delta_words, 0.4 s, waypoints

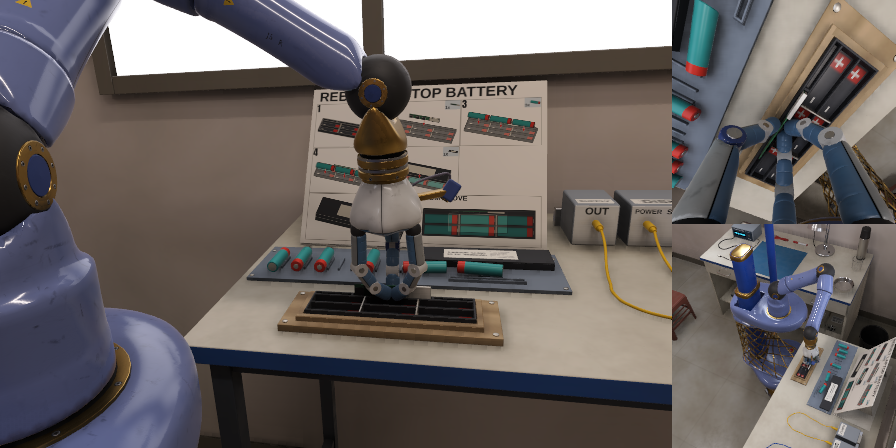R 56 286 602, 4 100 5, -20 6 -98, 4, tips 0 -14 148, 7 5 146, -6 4 145. Base. Camera 315, -2 31 95, 100 5 0

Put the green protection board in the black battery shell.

R right 2 up 21 away 4 open 27t500487499i514507501m485508501 B500500500
